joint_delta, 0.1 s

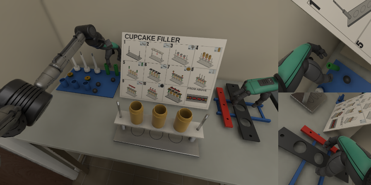R joints 77 48 -82 45 123 -81 -99, 550 -357 849, -1 0 -100, 2 100 0, 64, tips 15 7 125, 24 86 126, 6 86 125, -10 40 66, -22 39 59. L joints 61 27 -31 55 54 -65 -21, 687 262 898, 1 1 -100, -90 44 0, 56, tips 15 -11 124, 24 -82 125, 7 -82 125, -10 -40 66, -21 -39 60. Torso joints 270. Base. Head 11 43. Camera 124 15 1322, 65 14 -75, 19 -98 -2

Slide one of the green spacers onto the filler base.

R500499500498500499499501t500500500i500500500m500500500r500500500l500499500 L499497499497496509499500t500500500i500500500m500500500r500500499l500500500 B500500500
